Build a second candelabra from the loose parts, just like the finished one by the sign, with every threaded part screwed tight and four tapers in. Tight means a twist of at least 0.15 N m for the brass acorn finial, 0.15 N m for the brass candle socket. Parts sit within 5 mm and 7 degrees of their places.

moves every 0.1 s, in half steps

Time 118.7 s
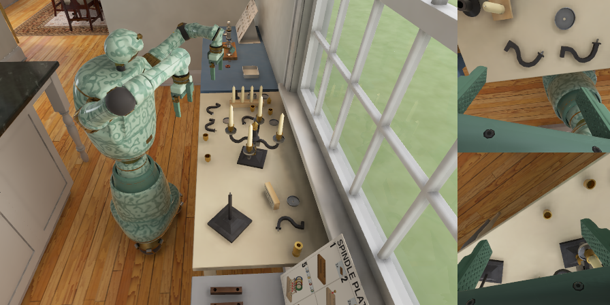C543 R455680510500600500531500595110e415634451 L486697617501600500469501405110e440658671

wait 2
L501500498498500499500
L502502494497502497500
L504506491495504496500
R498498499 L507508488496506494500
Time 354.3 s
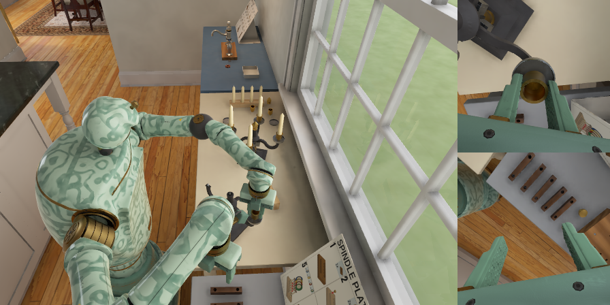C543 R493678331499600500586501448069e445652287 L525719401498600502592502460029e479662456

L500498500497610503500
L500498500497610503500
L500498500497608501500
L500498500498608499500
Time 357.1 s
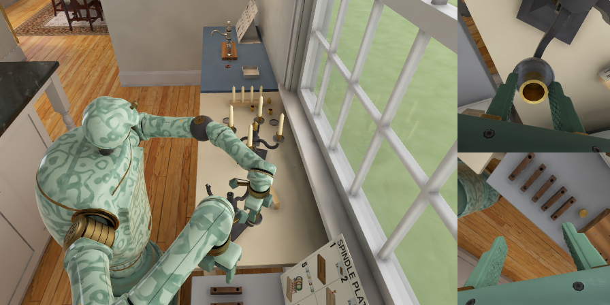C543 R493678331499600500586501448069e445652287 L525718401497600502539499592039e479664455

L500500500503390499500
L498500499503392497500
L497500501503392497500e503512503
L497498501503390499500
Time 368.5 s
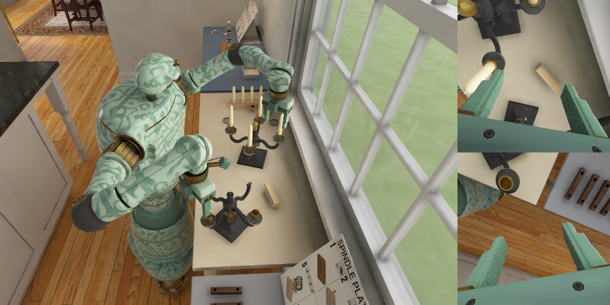C543 R479678381499600501562501421069e419652356 L550681487504600505578500437071e513636548

L559492591505510493500
L556496594505508493500
L550498597505508493500
L543498600504510495500
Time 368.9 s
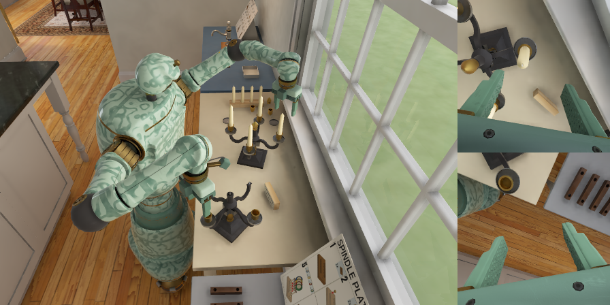C543 R479678381499600501562501421069e419652356 L562680507508599507573499432071e511636558

L536498602504510495500
L529498603505508493500
L522500605505508493500
L513500606504508495500
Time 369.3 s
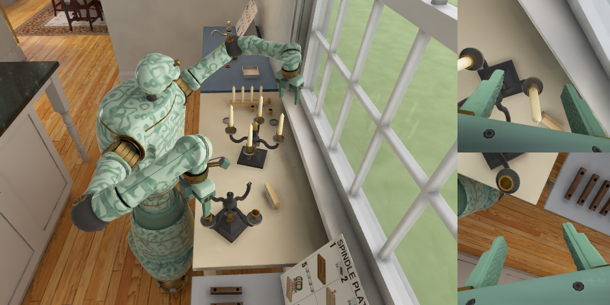C543 R479678381499600501562501421069e419652356 L569680529513599509568497427071e508638572

L508502608504508495500
L501506608505510493500
L495512607507510494500
L489520605506508496500e468536571
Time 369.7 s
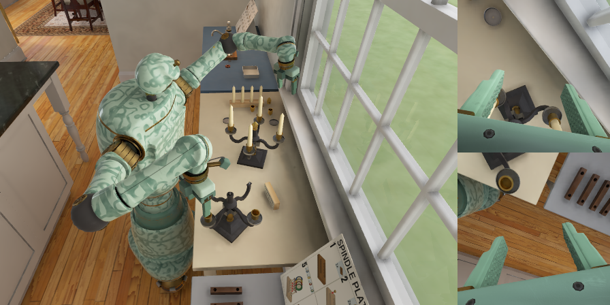C543 R479678381499600501562501421069e419652356 L570681552518598511563497422071e501641587

L484528601506508496500e468548571
L484540597506508496500e464556570
L482548592506508496500e462558565
L481560583506508496500
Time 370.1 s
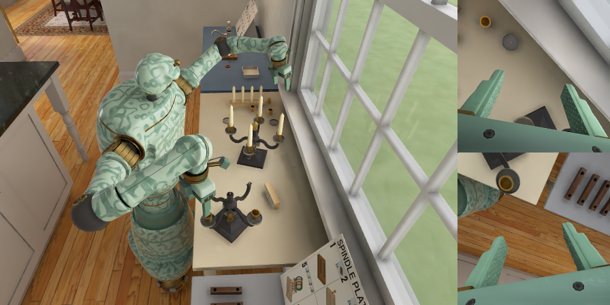C543 R479678381499600501562501421069e419652356 L567689573522597513558498418071e494652602

L482570574504508495500
L487580561504508495500e464568544
L489588550506508496500
L491596535506508496500
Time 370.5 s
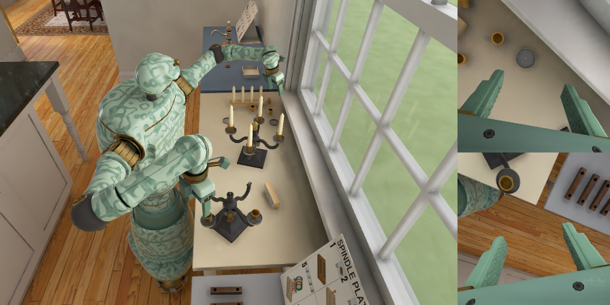C543 R479678381499600501562501421069e419652356 L564706586526595514552498415071e486666611

L494600521506508496500
L496604509504508495500
L499604504503506497500
L499598502
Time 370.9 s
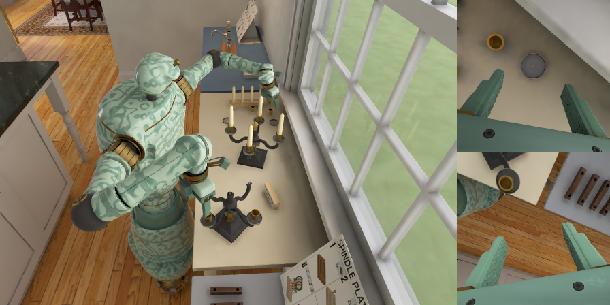C543 R479678381499600501562501421069e419652356 L564729589530594516547500412071e483673614

L498586499501502498500
L498562499
L498538499
L500518500
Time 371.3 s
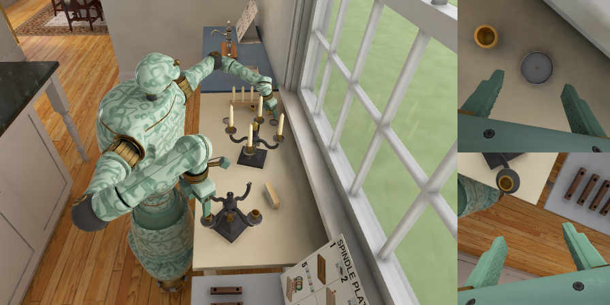C543 R479678381499600501562501421069e419652356 L564743589530594516547500412071e484675613

hold
hold
hold
L500502500500504500500
L504508500500510500500
